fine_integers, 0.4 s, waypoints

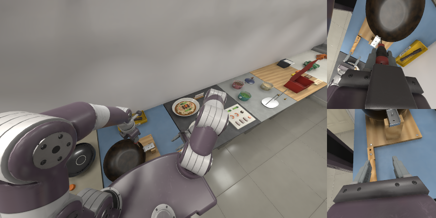R 235 -230 93, 1 77 -64, 100 0 1, 61. L 302 16 310, 0 0 -100, 89 45 0, 31. Base. Camera 10 -33 892, 56 -25 -79, -41 -91 0
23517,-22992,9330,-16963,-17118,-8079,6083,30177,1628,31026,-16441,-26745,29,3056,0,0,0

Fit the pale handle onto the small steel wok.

18981,-25148,7050,-16628,-17284,-7727,6083,30151,1666,31054,-16484,-26741,35,2112,-4,-1,0
